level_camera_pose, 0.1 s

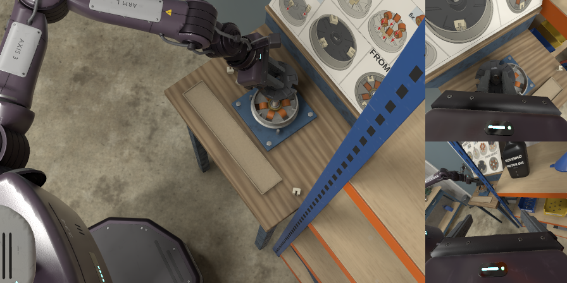R 106 975 -168, 14 51 85, 81 43 -39, 110. L 97 1181 490, 60 80 -6, -10 0 -100, 26. Base. Camera 1291, -4 96 28, 100 4 0
R526744208514551585581543461110 L524795372560580494490500400026 B500500500

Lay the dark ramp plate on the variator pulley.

L524795366560580494490500400015
